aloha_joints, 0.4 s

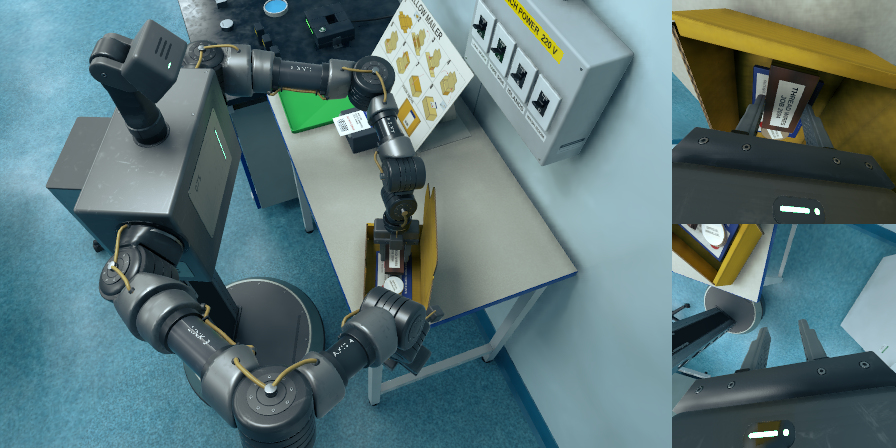R joints 113 40 -122 104 -63 17 -83, 527 -284 1090, 1 13 -99, 83 -55 -7, 40. L joints 81 10 -102 84 -63 -5 74, 520 27 924, 0 -21 -98, 100 2 0, 50. Torso joints 849. Base. Camera 484 -594 2121, -9 51 -86, 99 9 -5
[1.408, 0.180, -1.788, 1.474, -1.105, -0.079, 1.289, 0.45, 1.979, 0.690, -2.123, 1.816, -1.098, 0.288, -1.440, 0.37, 0.849, 0.000, 0.000, 0.000]

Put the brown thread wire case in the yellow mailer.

[1.410, 0.177, -1.790, 1.477, -1.109, -0.087, 1.296, 0.58, 1.980, 0.679, -2.120, 1.809, -1.099, 0.295, -1.444, 0.40, 0.849, 0.000, 0.000, 0.000]
